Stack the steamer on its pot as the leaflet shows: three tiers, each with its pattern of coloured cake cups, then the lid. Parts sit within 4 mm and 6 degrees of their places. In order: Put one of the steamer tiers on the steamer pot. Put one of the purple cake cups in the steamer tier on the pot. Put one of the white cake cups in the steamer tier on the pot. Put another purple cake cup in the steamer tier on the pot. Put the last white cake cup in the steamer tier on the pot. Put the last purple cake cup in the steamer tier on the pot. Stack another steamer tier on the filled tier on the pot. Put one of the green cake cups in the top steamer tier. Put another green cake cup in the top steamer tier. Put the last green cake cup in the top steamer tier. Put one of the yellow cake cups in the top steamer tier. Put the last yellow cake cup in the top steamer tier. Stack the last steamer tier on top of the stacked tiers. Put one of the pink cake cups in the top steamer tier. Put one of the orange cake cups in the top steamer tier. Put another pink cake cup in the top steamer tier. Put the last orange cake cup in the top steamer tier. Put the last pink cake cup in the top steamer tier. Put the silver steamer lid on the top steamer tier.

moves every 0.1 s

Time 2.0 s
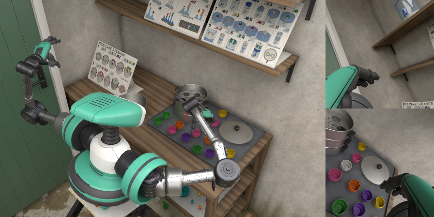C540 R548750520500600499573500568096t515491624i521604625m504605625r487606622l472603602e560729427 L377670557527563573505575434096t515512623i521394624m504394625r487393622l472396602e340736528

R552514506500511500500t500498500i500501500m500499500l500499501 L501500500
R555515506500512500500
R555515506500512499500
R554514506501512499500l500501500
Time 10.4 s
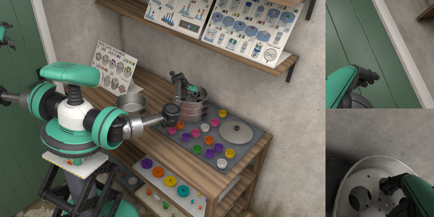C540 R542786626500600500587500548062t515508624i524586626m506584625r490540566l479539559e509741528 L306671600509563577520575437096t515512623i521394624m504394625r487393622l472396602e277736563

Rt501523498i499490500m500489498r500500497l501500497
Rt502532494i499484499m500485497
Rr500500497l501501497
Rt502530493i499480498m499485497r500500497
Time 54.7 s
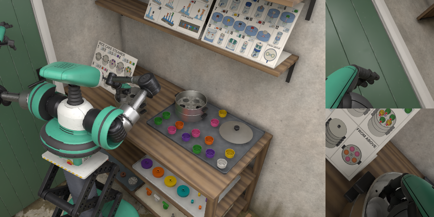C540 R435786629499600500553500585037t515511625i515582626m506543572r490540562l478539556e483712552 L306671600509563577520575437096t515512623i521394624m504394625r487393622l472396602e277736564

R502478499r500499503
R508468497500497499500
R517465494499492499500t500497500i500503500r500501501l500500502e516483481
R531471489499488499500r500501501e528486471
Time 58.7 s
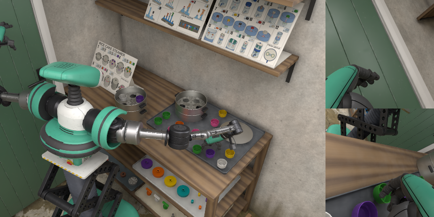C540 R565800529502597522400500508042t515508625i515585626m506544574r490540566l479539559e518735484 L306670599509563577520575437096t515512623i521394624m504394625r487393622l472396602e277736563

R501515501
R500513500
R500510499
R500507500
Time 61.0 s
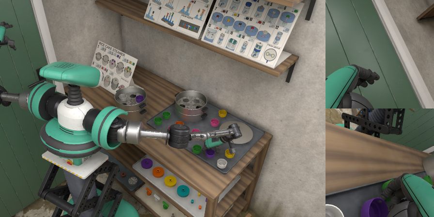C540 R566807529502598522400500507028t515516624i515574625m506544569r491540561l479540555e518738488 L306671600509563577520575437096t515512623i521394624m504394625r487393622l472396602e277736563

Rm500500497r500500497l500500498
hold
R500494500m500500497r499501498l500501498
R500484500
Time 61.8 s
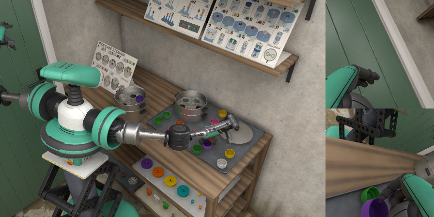C540 R559793535502598522400501507028t515517624i515574625m506545563r490541557l478542551e517732480 L306670600509563577520575437096t515512623i521394624m504394625r487393622l472396602e277736563

R464477531r500502499
R463479533
R463480534
R462482535
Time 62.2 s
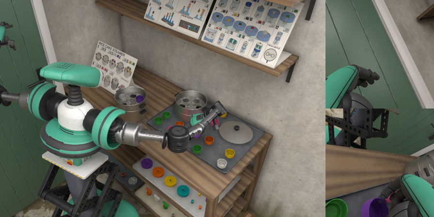C540 R543784549502598522400501507028t515517624i515574625m506545563r490543556l478542551e516731476 L306671600509563577520575437096t515512623i521394624m504394625r487393622l472396602e277736563

R461482535500501500500e501493504
R462482535
R462482535
R462485535501501501500
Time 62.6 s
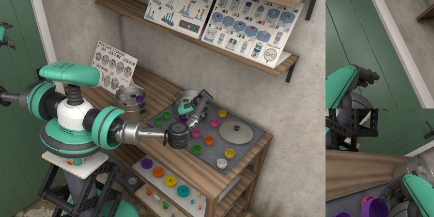C540 R527777563503598521400501508028t515517624i515574625m506545563r490543556l478542551e517728479 L306671599509563577520575437096t515512623i521394624m504394625r487393622l472396602e277736563

R462485536
R462486536e502491519
R461486536500501500500e501489522
R461486536e500489524
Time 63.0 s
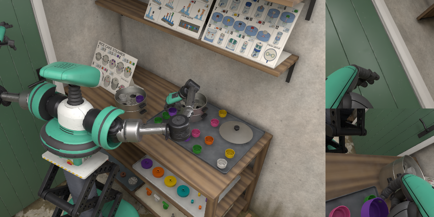C540 R511771578503598521400501509028t515517624i515574625m506545563r490543556l478542551e518725487 L306671600509563577520575437096t515512623i521394624m504394625r487393622l472396602e277736563

R461488536501501500500e500491528
R462489536e498491529
R462490536e496490531
R461490537501501500500
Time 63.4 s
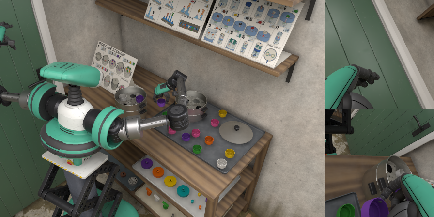C540 R494766594503598521401501510028t515517624i515574625m506545563r490543556l478542551e517721500 L306670600509563577520575437096t515512623i521394624m504394625r487393622l472396602e277736563

R461493537
R461495537e490492537
R461497537501501501500e488492537
R461498538e485494537
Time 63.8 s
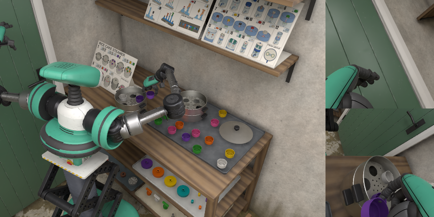C540 R478764609503598521401500511028t515517624i515574625m506545563r490543556l478542551e513717516 L306671600509563577520575437096t515512623i521394624m504394625r487393622l472396602e277736563

R461501537501501500500e483497538
R461502537e480498538
R461506536501501500500e478502538
R460509536501501500500e475502537
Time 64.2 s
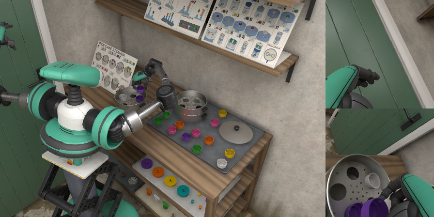C540 R461766625503598521401500513028t515517624i515574625m506545563r490543556l478542551e505716532 L306670600509563577520575437096t515512623i521394624m504394625r487393622l472396602e277736563

R462512533501501500500e474504535
R467513528501501500500e476506530
R477510520
R490506508
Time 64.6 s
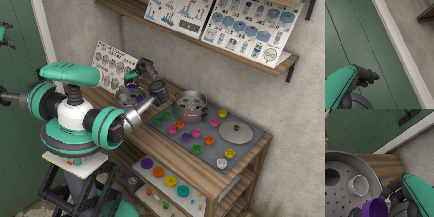C540 R449770636503598521401500513028t515517624i515574625m506545563r490543556l478542551e495718545 L306671600509563577520575437096t515512623i521394624m504394625r487393622l472396602e277736563

hold
hold
R501500500
R501503503
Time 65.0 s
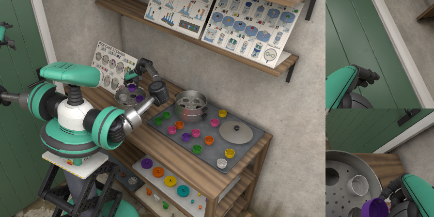C540 R449771636503598522401500514028t515517624i515574625m506545563r490543556l478542551e495719545 L306670600509563577520575437096t515512623i521394624m504394625r487393622l472396602e277736563

R501507506
R502513506
R501520503
R501523501
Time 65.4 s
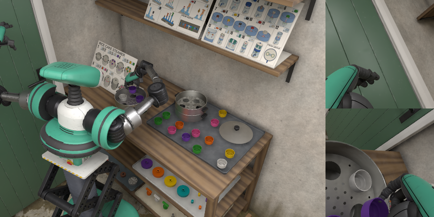C540 R449777638503598522401500514028t515517624i515574625m506545563r490543556l478542551e494722547 L306671600509563577520575437096t515512623i521394624m504394625r487393622l472396602e277736563

R500522500
R500518500e499505502
R499514499
R500510499t499514498
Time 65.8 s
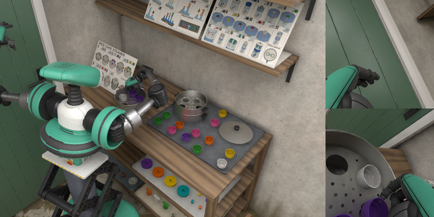C540 R449784638503598522401500513028t515517624i515574625m506545563r490543556l478542551e494725547 L306671600509563577520575437096t515512623i521394624m504394625r487393622l472396602e277736563

R500508499
R501505500
hold
R500502500
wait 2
R500502499
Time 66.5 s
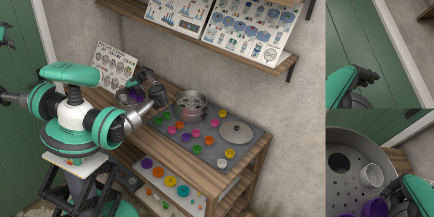C540 R449786638503597522401500514028t514517624i515574625m506545563r490543556l478542551e494726547 L306671599509563577520575437096t515512623i521394624m504394625r487393622l472396602e277736563

R500501499t501511498i502489498
R499501499t501504500i501496500
Rt500499500i500501500
R500501499t500499500
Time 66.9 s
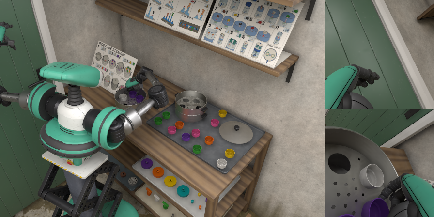C540 R449786637503597522401500514031t514515624i515575625m506545563r490543556l478542551e494726547 L306671600509563577520575437096t515512623i521394624m504394625r487393622l472396602e277736563

Rt500499500i500502500
Rt500498500i500502500
Rt501495500i500506500m500499502r500499501l500499501
Rt501496500m500499506r500499502l500499504
Rt501499500r500498506l500499503
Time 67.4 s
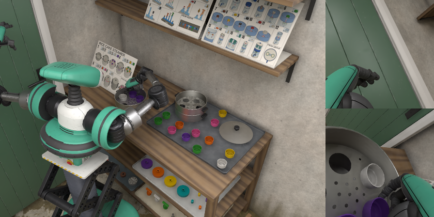C540 R449786637503597522401500514037t514510624i515581625m506544565r490542557l478541553e494726547 L306671600509563577520575437096t515512623i521394624m504394625r487393622l472396602e277736563

Rm500500506r500499504l501499505
R500498500m500500506l501499504
R500488500r500498503l501499504
R501477499500501500500m500500503l500500502
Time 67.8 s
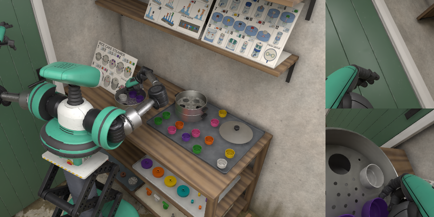C540 R449784637503598522401500513037t515511624i515582625m506544573r490540562l479539558e494726547 L306671600509563577520575437096t515512623i521394624m504394625r487393622l472396602e277736563

R505469497500504500500r500499503l500500502
R511468493500508500500t500498500i500503500l500500501e510479486
R519474488500514500500t500497500r500501501e517479477
R525483484500518501500r500501501e521480470
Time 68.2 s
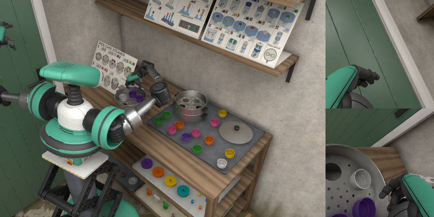C540 R454772634506597522403500525039t515510624i515584625m506544574r490539565l479539560e498718541 L306671600509563577520575437096t515512623i521394624m504394625r487393622l472396602e277736563

R528488482500519501500
R529489482500519500500
R529490483500519500500
R529492483500520501500e512484468
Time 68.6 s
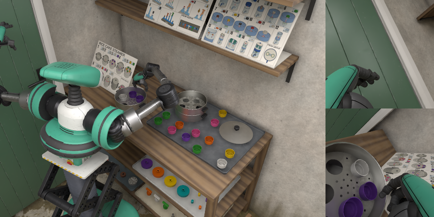C540 R466768627510597520414499551041t515508624i515585625m506544574r490540566l479539560e506711527 L306671600509563577520575437096t515512623i521394624m504394625r487393622l472396602e277736563

R529493482500520501500
R529493482500519500500
R530494482500519500500
R530496482500519500500
